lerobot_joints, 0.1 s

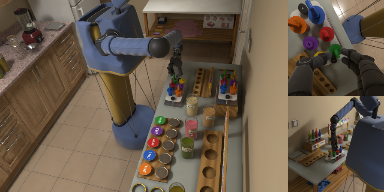R joints 110 17 -110 129 -66 12 39, 492 25 158, -12 -1 -99, -94 33 11, 27, tips 0 -24 176, 15 22 178, -15 29 178. Torso joints 698. Base. Camera 1188 -1379 1397, -44 59 -68, 86 50 -11
{"j1.pos": 109.6, "j2.pos": 16.9, "j3.pos": -110.1, "j4.pos": 128.8, "j5.pos": -65.8, "j6.pos": 12.3, "j7.pos": 39.2, "grip.pos": 17, "thumb_x.pos": 0.0, "thumb_y.pos": -23.6, "thumb_z.pos": 176.2, "index_x.pos": 15.2, "index_y.pos": 22.4, "index_z.pos": 178.0, "middle_x.pos": -15.2, "middle_y.pos": 28.5, "middle_z.pos": 178.4, "t1.pos": 698.0, "forward.pos": 0.0, "left.pos": 0.0, "turn_left.pos": 0.0}

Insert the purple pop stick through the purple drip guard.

{"j1.pos": 110.2, "j2.pos": 17.1, "j3.pos": -109.6, "j4.pos": 128.9, "j5.pos": -66.1, "j6.pos": 13.1, "j7.pos": 39.4, "grip.pos": 16, "thumb_x.pos": 0.0, "thumb_y.pos": -24.0, "thumb_z.pos": 176.0, "index_x.pos": 15.2, "index_y.pos": 23.3, "index_z.pos": 177.9, "middle_x.pos": -15.2, "middle_y.pos": 23.0, "middle_z.pos": 178.1, "t1.pos": 698.1, "forward.pos": 0.0, "left.pos": 0.0, "turn_left.pos": 0.0}
